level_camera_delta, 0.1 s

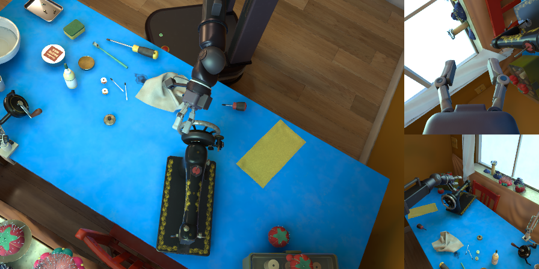R 73 898 386, -35 42 -84, 52 83 20, 45. Camera 1250, 13 92 38, 99 -14 0

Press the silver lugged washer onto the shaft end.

R504529481508512470500
